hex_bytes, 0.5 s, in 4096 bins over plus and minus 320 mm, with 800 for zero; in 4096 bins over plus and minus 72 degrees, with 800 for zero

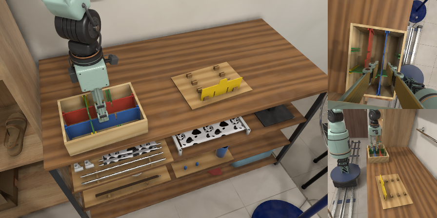R -209 682 575, 0 100 -1, 37 -1 -93, 32. Camera 784, 1 76 66, 100 -2 0

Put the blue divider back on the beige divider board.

8018008328057FD800D16
